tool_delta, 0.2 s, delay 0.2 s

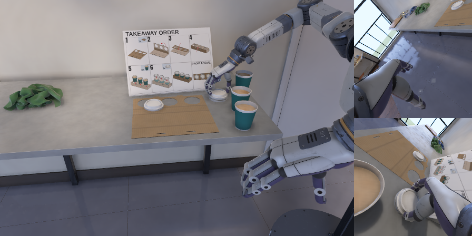R 190 484 1020, 0 100 0, -99 0 -15, 68, tips 14 5 125, 23 87 126, 7 89 126, -10 42 56, -22 42 51. L 184 327 297, -1 100 0, 96 1 -30, 96, tips 15 12 123, 21 -106 124, 4 -106 125, -13 -107 122, -28 -104 102. Base. Camera 1279, 0 52 85, 100 0 0

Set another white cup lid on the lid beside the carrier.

R500500500500500500517t501492500i500510500m500508499r500497503l501498505 B500500500
